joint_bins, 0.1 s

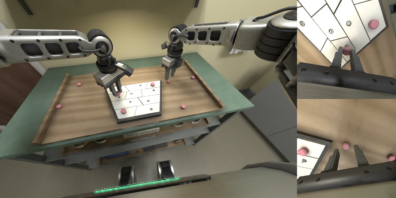R joints 98 28 -111 69 -77 76 4, 552 -184 859, 0 0 -100, 57 -82 0, 40. L joints 98 29 -102 99 -84 81 -63, 442 95 881, 0 0 -100, -76 65 0, 21. Torso joints 346. Base. Head -7 51. Camera 116 -9 1214, 62 -8 -78, -12 -99 0

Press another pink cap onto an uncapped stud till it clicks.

126 128 128 127 127 127 128 92 126 128 127 128 126 126 128 29 128 128 128 128 128 128
